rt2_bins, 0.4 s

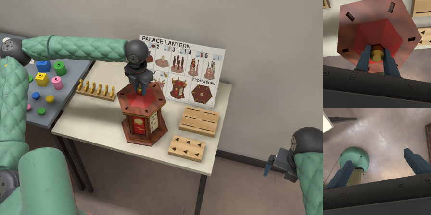R 510 -537 340, 0 0 -100, 0 -100 0, 110. L 666 93 266, 0 0 -100, -10 -99 0, 27. Base. Camera -48 -439 1236, 54 33 -78, 50 -87 -2

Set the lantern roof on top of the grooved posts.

0 128 128 128 128 128 128 0 128 128 123 126 129 128 255 128 128 128
